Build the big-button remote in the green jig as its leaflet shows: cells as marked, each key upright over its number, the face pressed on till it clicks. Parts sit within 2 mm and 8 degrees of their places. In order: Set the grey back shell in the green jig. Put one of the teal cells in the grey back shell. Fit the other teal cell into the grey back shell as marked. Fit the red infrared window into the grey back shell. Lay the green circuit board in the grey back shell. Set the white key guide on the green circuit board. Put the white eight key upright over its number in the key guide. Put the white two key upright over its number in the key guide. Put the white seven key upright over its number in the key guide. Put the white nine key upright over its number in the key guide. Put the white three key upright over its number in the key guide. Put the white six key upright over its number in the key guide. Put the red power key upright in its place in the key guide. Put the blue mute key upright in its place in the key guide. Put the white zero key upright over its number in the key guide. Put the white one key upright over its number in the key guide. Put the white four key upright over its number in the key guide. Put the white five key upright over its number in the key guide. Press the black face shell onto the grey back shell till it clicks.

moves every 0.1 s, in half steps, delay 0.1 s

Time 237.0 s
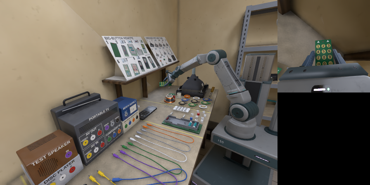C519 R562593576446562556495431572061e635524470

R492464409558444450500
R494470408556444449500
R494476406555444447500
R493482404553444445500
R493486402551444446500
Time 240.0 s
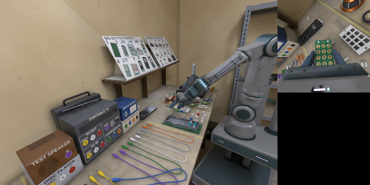C519 R551602441446574540580531551061e657512416

R494530429537442469500e466498520
R495524447524458476500
R498514471513476486500
hold
hold
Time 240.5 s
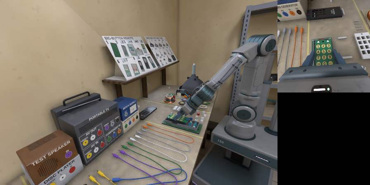C519 R550608428448576538558500581061e651511419

R500500500500500500500
hold
hold
R496504499
R494508500498500501500
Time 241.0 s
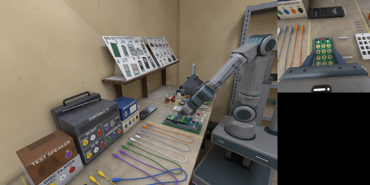C519 R550608428447576538558500581061e650511420

R493514498
R498518499
R498518499
R498514501
R500508500
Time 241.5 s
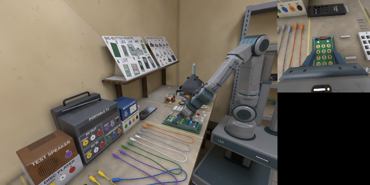C519 R549612428447576537558500582061e646511423

hold
hold
hold
R500500500499500498510
R500500500499500498507
R500500500500500500500
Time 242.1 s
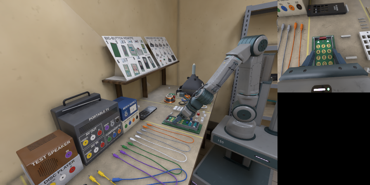C519 R549613428448577537558500582071e645511423

hold
hold
hold
R500490500
R500480500498502501500
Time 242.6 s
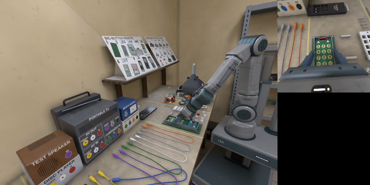C519 R549612428448577537558500582068e646511423

R502476508492512502500
R507476517484526502500
R515472531472548504500
R520464542462568505503
R522460548459578508500
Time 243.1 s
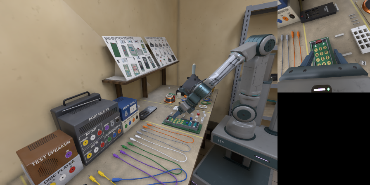C519 R552605433456582537579515559070e652511419

R524462547460582507500
R525468543465584508500
R523474543467584509500
R522482541468584511500
R522490540468586513500
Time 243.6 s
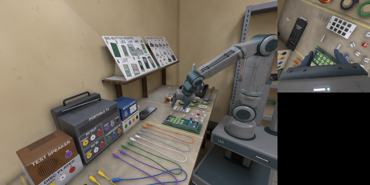C519 R558598444475591534594531486071e654511418

R521500538470586513500e492500500
R521506538470586513500
R521512538470586513500
R521518538470588511500
R521526538469588509500
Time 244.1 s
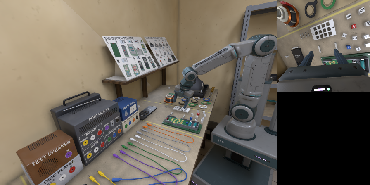C519 R563600453486596523553527420071e651511420

R524530539471590506500
R524532539474590503500
R524534539475590501500
R522536540479590498500
R523536537480588495500
